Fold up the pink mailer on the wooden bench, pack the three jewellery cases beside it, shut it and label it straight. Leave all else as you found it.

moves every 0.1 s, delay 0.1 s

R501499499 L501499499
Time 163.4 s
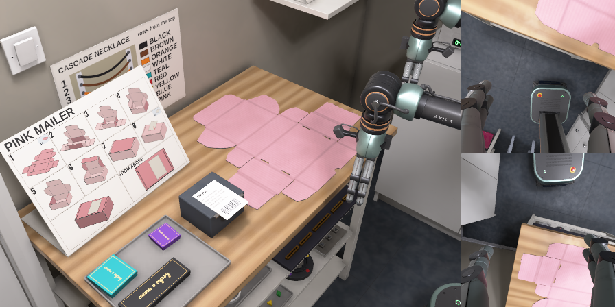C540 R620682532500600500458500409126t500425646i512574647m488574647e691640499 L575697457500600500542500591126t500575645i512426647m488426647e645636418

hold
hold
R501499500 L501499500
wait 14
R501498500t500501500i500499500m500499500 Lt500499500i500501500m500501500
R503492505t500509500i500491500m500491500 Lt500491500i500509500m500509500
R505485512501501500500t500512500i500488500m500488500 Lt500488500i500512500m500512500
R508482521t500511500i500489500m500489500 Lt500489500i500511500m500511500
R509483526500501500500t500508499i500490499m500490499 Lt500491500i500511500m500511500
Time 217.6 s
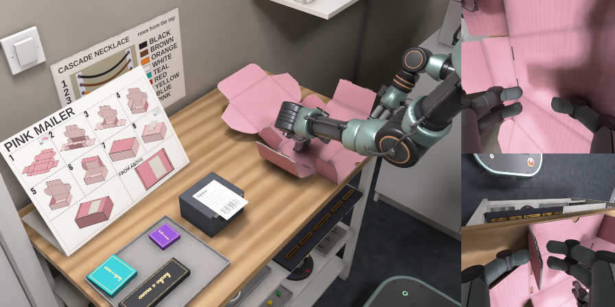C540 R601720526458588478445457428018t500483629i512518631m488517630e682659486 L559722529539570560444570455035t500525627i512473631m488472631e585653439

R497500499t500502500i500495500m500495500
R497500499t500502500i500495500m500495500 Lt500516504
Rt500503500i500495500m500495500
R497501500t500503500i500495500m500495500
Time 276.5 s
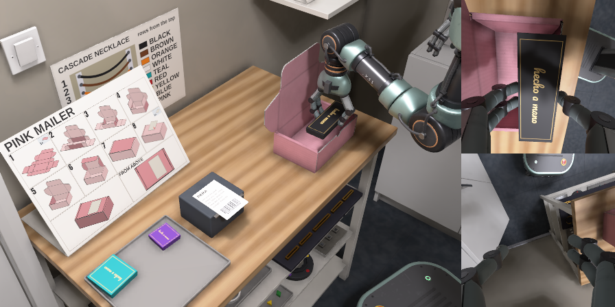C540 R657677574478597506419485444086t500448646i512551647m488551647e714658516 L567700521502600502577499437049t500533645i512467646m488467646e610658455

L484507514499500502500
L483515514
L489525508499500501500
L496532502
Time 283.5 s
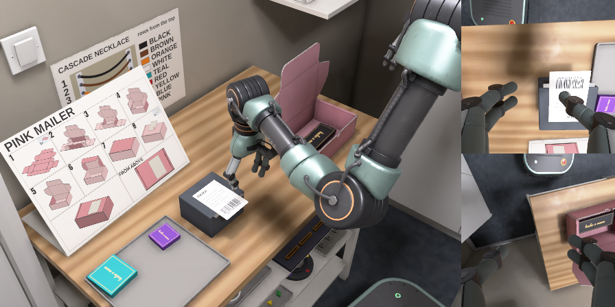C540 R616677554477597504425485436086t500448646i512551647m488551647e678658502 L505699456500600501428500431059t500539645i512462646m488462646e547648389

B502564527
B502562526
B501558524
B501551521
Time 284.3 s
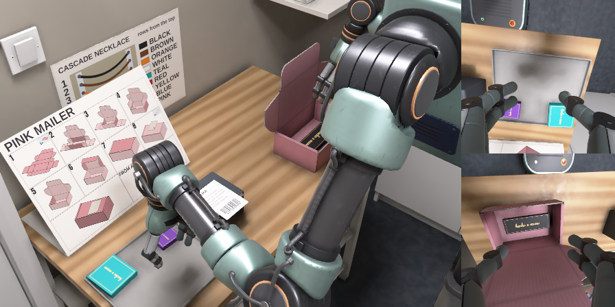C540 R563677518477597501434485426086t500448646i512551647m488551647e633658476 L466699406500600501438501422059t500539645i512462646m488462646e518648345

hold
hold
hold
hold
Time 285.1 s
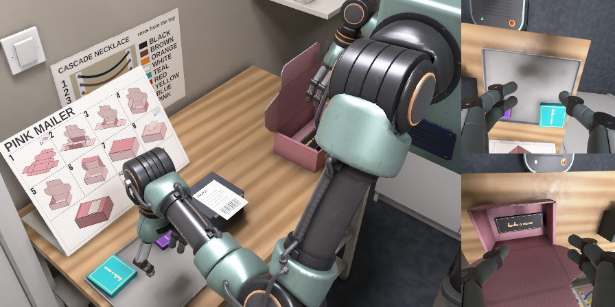C540 R559677515477597500435485425085t500449646i512551647m488551647e629658473 L463699403500600501439501421060t500539645i512462646m488462646e515649343

Rt500509500i500488500m500488500 L468515509i500489500m500489500
Ri500495500m500495500 L465517510
Rt500503500i500496500m500496500 L464517509
Rt500505499i500495499m500496499 L464517508t500501500
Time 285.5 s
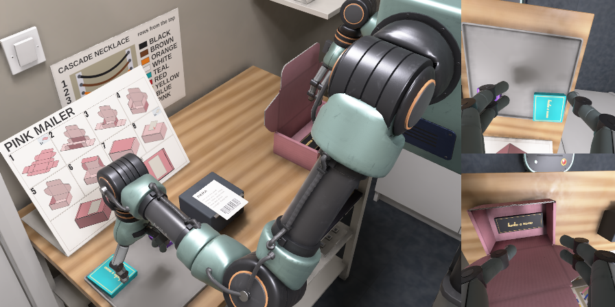C540 R559677516477597500435485425061t500460646i512538647m488539647e629658473 L449706406501600501439501421084t500551646i512450647m488450647e509650354

Rt500502500i500498500m500498500 L466516507
L474512506
L484507504
Ri500501500 L493502502
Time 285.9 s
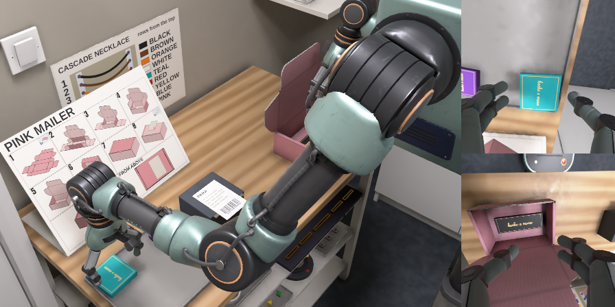C540 R559677515477597500435485425056t500463645i512536647m488536647e629658473 L435713410501600501439501421086t500552646i512449646m488449647e501647366

L499499500
hold
hold
L499505502499500500500
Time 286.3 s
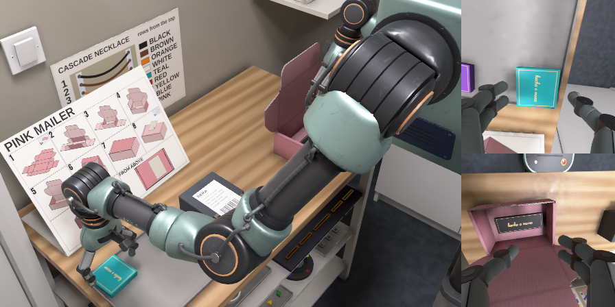C540 R559677515477597500435485425057t500463646i512537647m488537647e629658473 L433714410500600501439501421086t500552646i512449646m488449647e500646368

L498511504
L499514504
L500514501500501501500
L501512499
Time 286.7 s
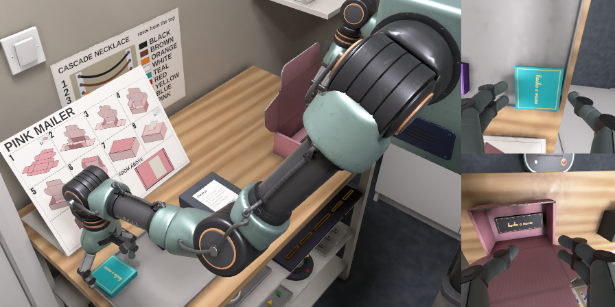C540 R559677516477597500435485425057t500463646i512537647m488537647e629658473 L432719412500600500439500421086t500552646i512449646m488449647e499646372

L502508499
L503503502
L504501504
L506499506
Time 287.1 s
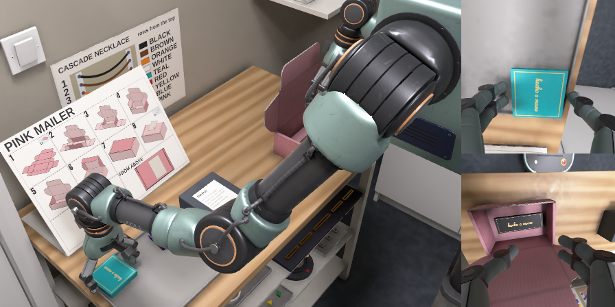C540 R559677515477597500435485425057t500463646i512537647m488537647e629658473 L432723412500600500438500422086t500552646i512449646m488449647e500646373

L507499508
L508499508
L507499508
L505499505
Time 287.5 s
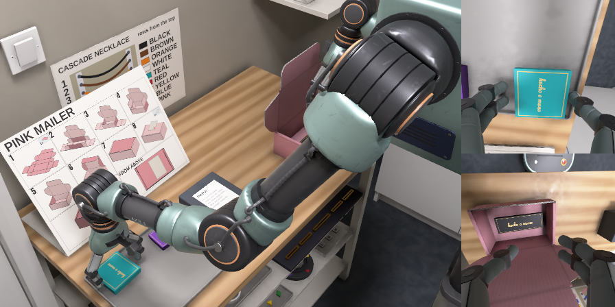C540 R559677515477597500435485425057t500463646i512537647m488537647e629658473 L435723415500600500438500422086t500552646i512449646m488449647e501647374

L503499502
L501501499
L499502498
L499502498
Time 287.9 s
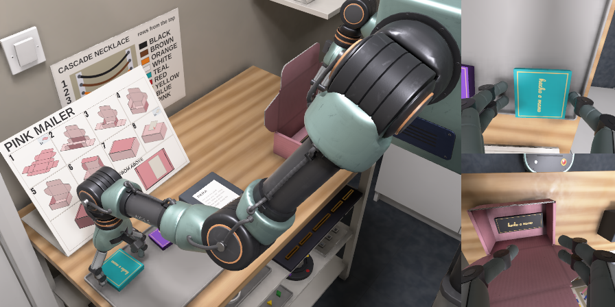C540 R559677515477597500435485425057t500463646i512537647m488537647e629658473 L436723416500600500438500422086t500552646i512449646m488449647e502648375

L500502498
hold
L501500499
hold
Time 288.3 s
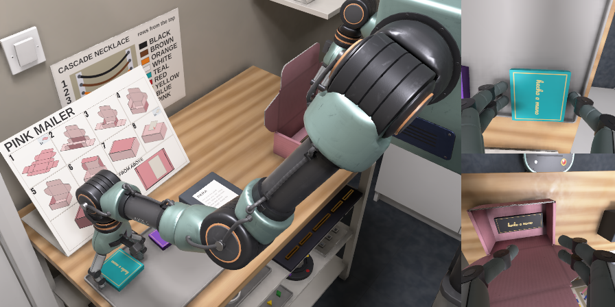C540 R559677515477597500435485425057t500463646i512537647m488537647e629658473 L435725416500600500438500422086t500552646i512449646m488449647e502648375

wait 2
Lt500494500i500505500m500505500
hold
Li500505500m500505500
Li500505500m500505500
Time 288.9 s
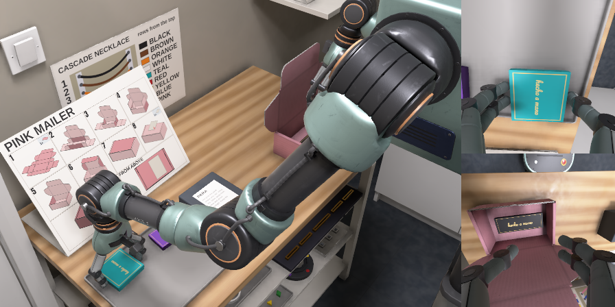C540 R559677515477597500435485425057t500463646i512537647m488537647e629658473 L435725416500600500438500422077t500547646i512453646m488454647e502648375

Li500505500m500505500
Lt500504500i500505500m500501500
Lt500497500i500503500m500503500
Lt500489500i500507500m500507500
Lt500482498i500510499m500512499
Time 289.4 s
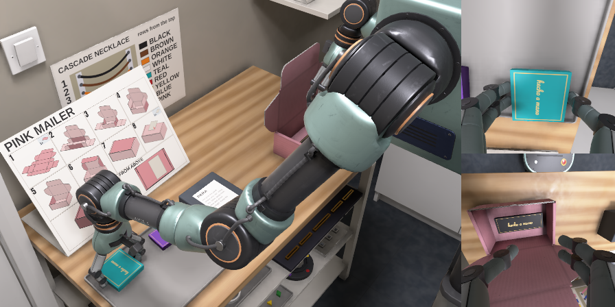C540 R559677515477597500435485425057t500463646i512537647m488537647e629658473 L435725416500600500438500422077t500549646i512456646m488455647e502648375

Lt500484499
Lt500483498i500513499m500514499
Li500514499m500515499
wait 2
L500492499
L501480499
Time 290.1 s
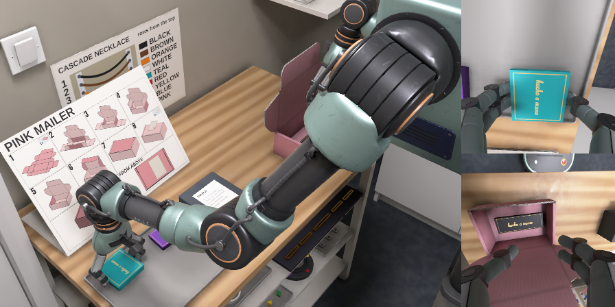C540 R559677515477597500435485425057t500463646i512537647m488537647e629658473 L435725416500600500438500422072t500546645i512457646m488457647e502648375

L504467501500499500500
L508455504500498500500
L517451509500497500500
L529458515500496500500
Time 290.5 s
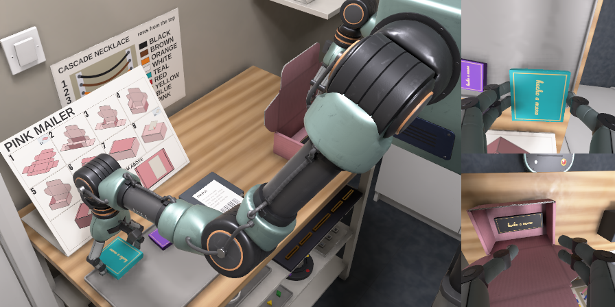C540 R559677515477597500435485425057t500463646i512537647m488537647e629658473 L437712417499600500439500421072t500546645i512457646m488457647e502648371

L540471521500495499500
L546487525499494499500
L550496527500493499500
L551500528500492499500
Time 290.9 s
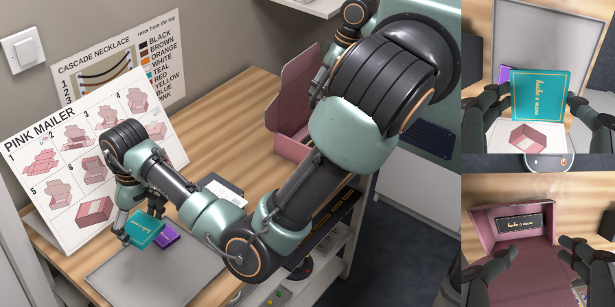C540 R559677515477597500435485425057t500463646i512537647m488537647e629658473 L452699425499600500445499417072t500546645i512457646m488457647e511653373

L550501526500493499500
L551501526501494500500
L543501522501495500500
L530501516500496499500
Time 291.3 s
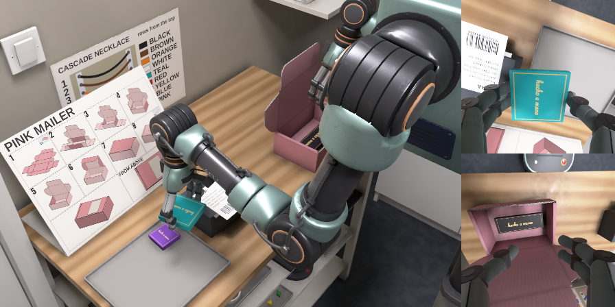C540 R559677516477597500435485425057t500463646i512537647m488537647e629658473 L474700437500600500454500411072t500546645i512457646m488457647e532658384

L517501509
L507500503500499499500
L501499499
hold
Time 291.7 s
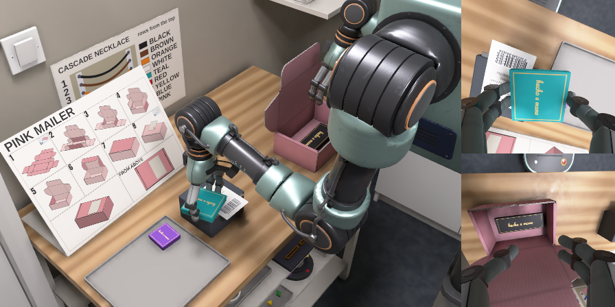C540 R560677516477597500435485425057t500463646i512537647m488537647e629658473 L483700442501600500458501409072t500546645i512457646m488457647e541657390

hold
hold
B500499500
B500494498
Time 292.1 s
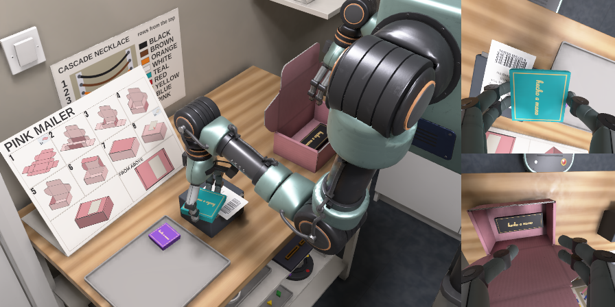C540 R559677516477597500435485425057t500463646i512537647m488537647e629658473 L483700442501600500458501409072t500546645i512457646m488457647e541657390

B499485494
B498474489
B498463485
B498455482
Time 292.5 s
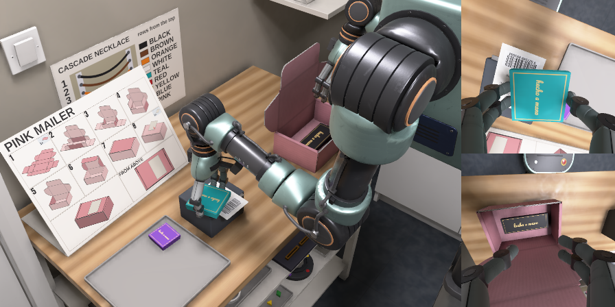C540 R565677519478597501434486427057t500463646i512537647m488537647e635658477 L487700447502600501456501410072t500546645i512457646m488457647e545657395

B497447479
B496440476
B495437475
B495434474
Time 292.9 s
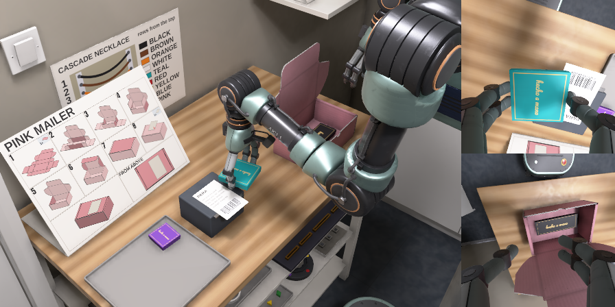C540 R589678538477597502429485431057t500463646i512537647m488537647e656658490 L507700470501600500451501413072t500546645i512457646m488457647e561657414

B495433473
B495435473
B496437474
B496442477
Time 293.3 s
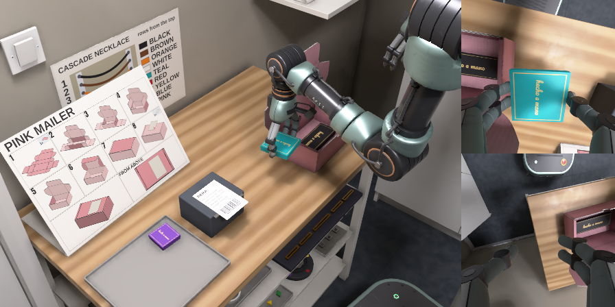C540 R622678557477597504424485437057t500463646i512537647m488537647e684658504 L534700497501600500444501417072t500546645i512457646m488457647e583657436

B497450480
B497457482
B498466485
B498477490
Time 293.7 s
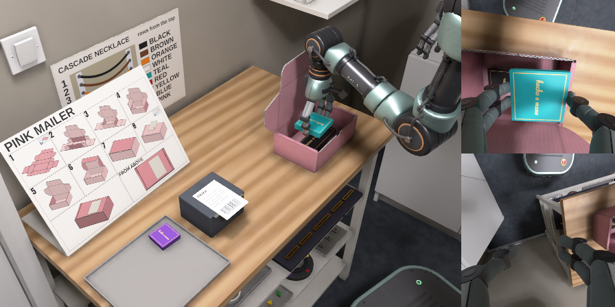C540 R651678572478597505420485442057t500463646i512537647m488537647e710658515 L560700518501600500438500421072t500546645i512457646m488457647e604657455

B499486495
hold
hold
hold
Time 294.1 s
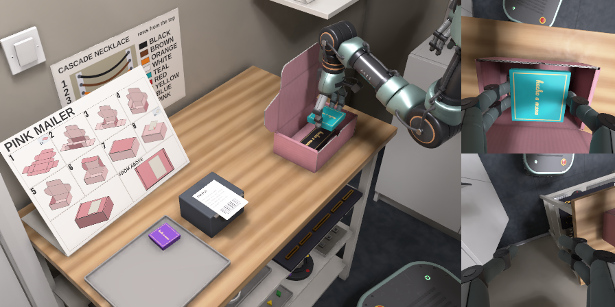C540 R657678575478597506419485443057t500463646i512537647m488537647e713658517 L565700522501600500437500422072t500546645i512457646m488457647e608657457

hold
hold
L498500507
L492503512500500501500
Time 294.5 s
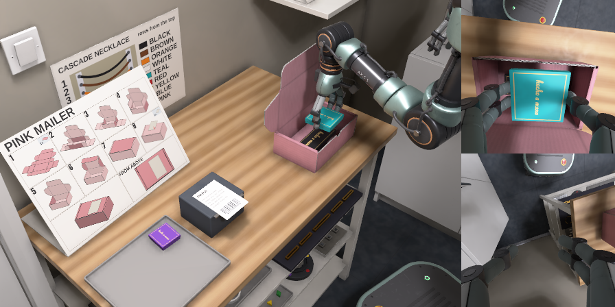C540 R656677575478597506419485443057t500463646i512537647m488537647e713658517 L564700521501600500437501422072t500546645i512457646m488457647e608657457

R499499499 L490514512
L493526508500500501500
L497533503
L500534500
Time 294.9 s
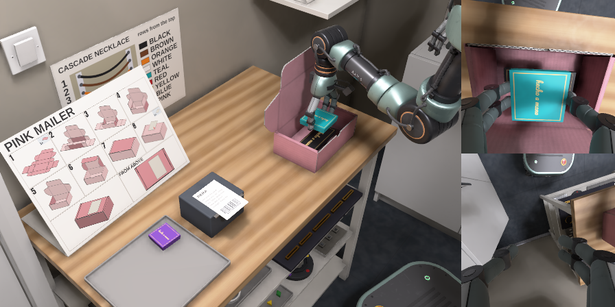C540 R656677575478597506419485443057t500463646i512537647m488537647e713658517 L561707527500600499437500422072t500546645i512457646m488457647e604656461

L501528499
L501518499
L500509499
L500505499
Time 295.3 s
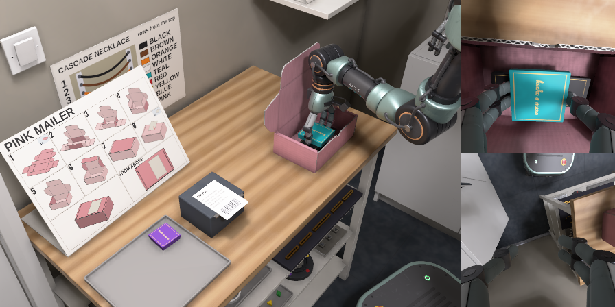C540 R656677575478597506419485443057t500463646i512537647m488537647e713658517 L561719527500600500437500422072t500546645i512457646m488457647e603657460

hold
L500500499
hold
hold
hold
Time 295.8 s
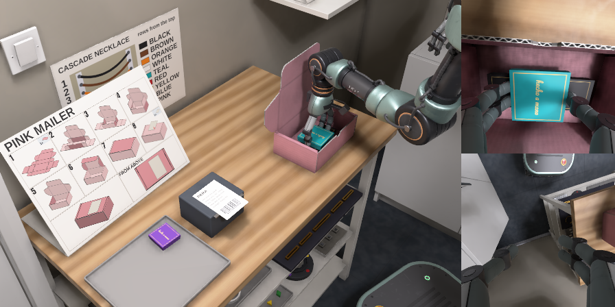C540 R656677575478597506419485443057t500463646i512537647m488537647e713658517 L560721527500600500437500422072t500546645i512457646m488457647e603657460

hold
hold
L499499499
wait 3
Lt500492500i500507500m500507500
L500498499t500499500i500500501m500500501
Lt500502500i500498500m500499500
Lt500503500i500498500m500498500
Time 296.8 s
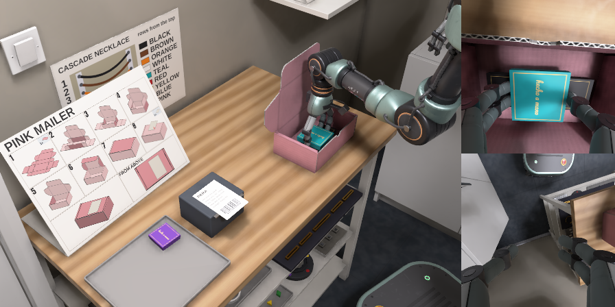C540 R656677575478597506419485443057t500463646i512537647m488537647e713658517 L560720527500600500437500422074t500547645i512455647m488455647e603657460

Lt500504500i500497500m500497500
Lt500505500i500494500m500494500
Lt500503500i500495500
hold
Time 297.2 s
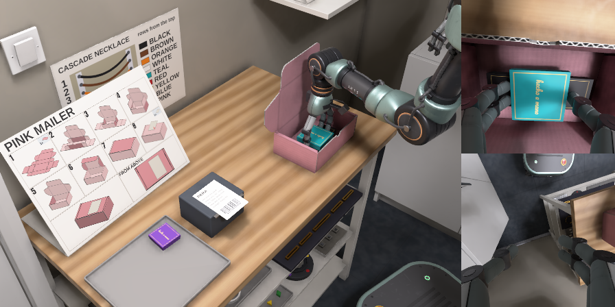C540 R656677575478597506419485443057t500463646i512537647m488537647e713658517 L560720527500600500437500422081t500551645i512452647m488453647e603657460

hold
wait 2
L501498499
L501492499
L501481499
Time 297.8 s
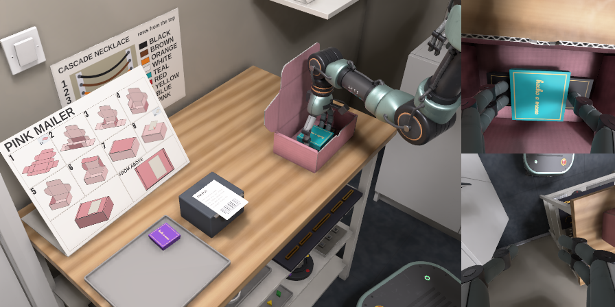C540 R656677575478597506419485443057t500463646i512537647m488537647e713658517 L560720527500600500437500422086t500552645i512449647m488449647e603657460

L502468498
L504455497
L504456490500495500500
L500470481500487500500
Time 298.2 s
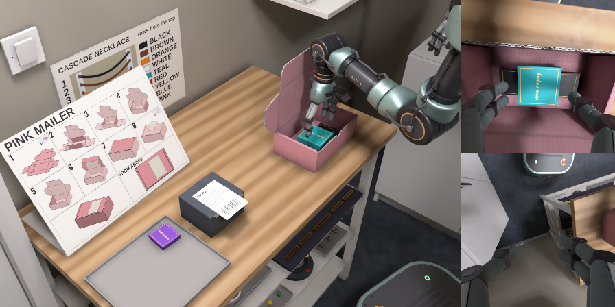C540 R656677575478597506419485443057t500463646i512537647m488537647e713658517 L561707526500600500437500422086t500552645i512449647m488449647e605657460

L493483469499480500500
L485490459499477499500
L481494453500477499500
L481495451500477500500
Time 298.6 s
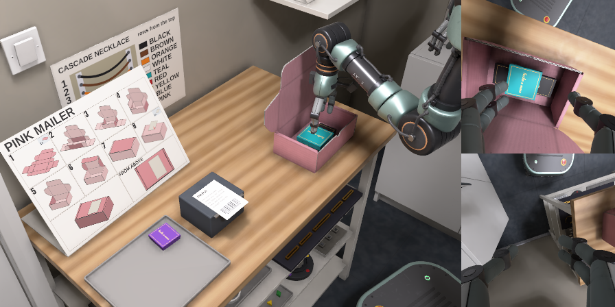C540 R656677575478597506419485443057t500463646i512537647m488537647e713658517 L558698514500600500460500408086t500552645i512449647m488449647e601659450

L483497458500476500500
L486498469500476500500
L487499478500476500500
L485500484500476500500
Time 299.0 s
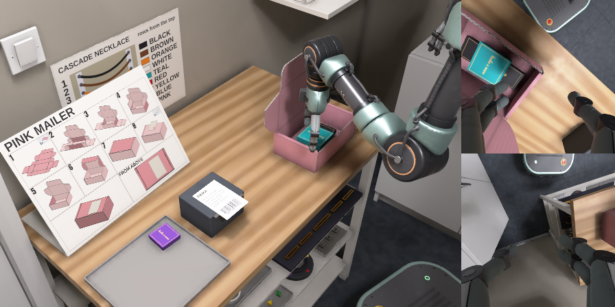C540 R656677574478597506419485443057t500463646i512537647m488537647e713658517 L550696497499600500494500400086t500552645i512449647m488449647e588657429

L483502489500477500500
L481503492500476500500
L484502495500480500500
L488502498500485500500
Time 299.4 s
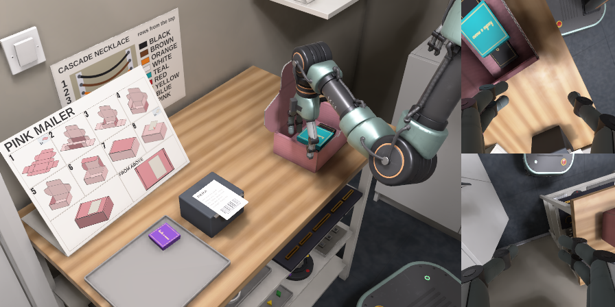C540 R656677575478597506419485443057t500463646i512537647m488537647e713658517 L542698491500600500533500406086t500552645i512449647m488449647e577652421

L494501500501491500500
hold
hold
hold
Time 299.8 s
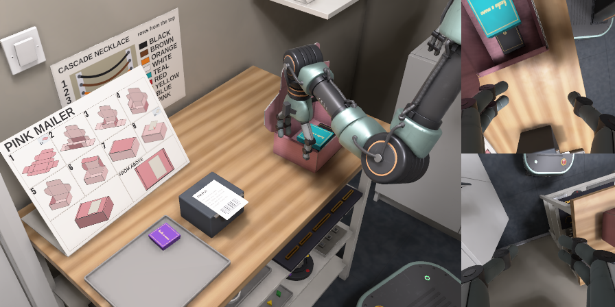C540 R656677575478597506419485443057t500463646i512537647m488537647e713658517 L540698491500600500544500410086t500552645i512449647m488449647e576651421

hold
hold
B500504502
B502513509
L499500499 B503527518
